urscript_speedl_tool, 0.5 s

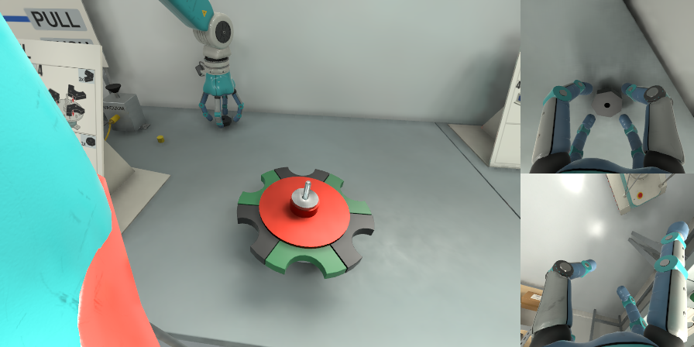R 409 195 -250, 1 100 0, 51 -1 86, 46, tips 0 -29 123, 93 0 111, 0 29 123, -96 0 109. L -106 315 594, -1 100 1, 5 0 100, 57, tips 0 35 123, 36 0 123, 0 -35 123, -35 0 123. Base. Head 50 42. Camera 339, 0 66 75, 100 0 0

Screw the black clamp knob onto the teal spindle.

speedl(in_tool([0.000, 0.000, 0.000, 0.00, 0.00, 0.00]), a=5) # right
rq_move(164) # right
set_thumb([0.000, 0.000, 0.000]) # right
set_index([0.000, 0.000, 0.000]) # right
set_middle([0.000, 0.000, 0.000]) # right
set_ring([0.000, 0.000, 0.000]) # right
speedl(in_tool([0.000, 0.000, 0.012, 0.00, 0.00, 0.00]), a=5) # left
rq_move(165) # left
set_thumb([0.000, -0.019, -0.001]) # left
set_index([-0.017, 0.000, 0.000]) # left
set_middle([0.000, 0.018, 0.000]) # left
set_ring([0.018, 0.000, 0.000]) # left
set_base([0.000, 0.000, 0.000])
set_head([0.00, 0.00])
